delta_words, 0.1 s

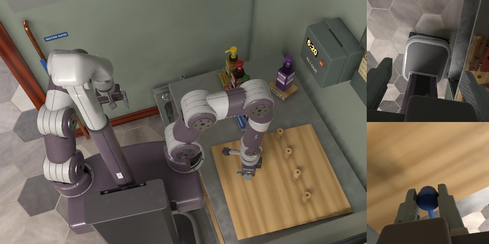R 141 1405 658, 0 100 -1, -14 -1 -99, 28. L -385 1293 917, 0 100 0, 98 0 19, 94. Base. Camera 1511, -7 84 54, 100 8 0

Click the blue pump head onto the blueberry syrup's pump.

R right 8 up 24 away 52 tipaway 1 ccw 4 close 10 L left 1 B500500500
